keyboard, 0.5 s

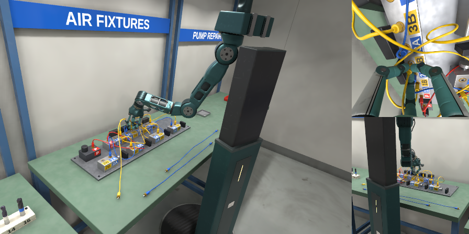R -200 645 1208, -21 98 0, 17 4 -99, 6, tips 0 -11 151, 7 4 150, -11 7 151. Base. Camera 730, 5 41 91, 99 -12 0

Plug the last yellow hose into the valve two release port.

> f14 z28
